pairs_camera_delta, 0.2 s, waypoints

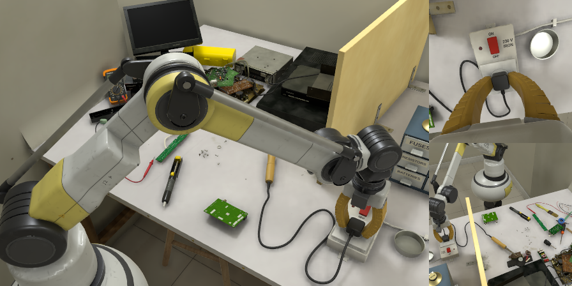R 337 205 1008, 5 75 66, 83 34 -45, 35. Camera 1635, -4 -75 -66

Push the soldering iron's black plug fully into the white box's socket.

position x=+0 y=+4 z=+4 rotation rx=-0.1 ry=-0.1 rz=+0.1 grip=-11
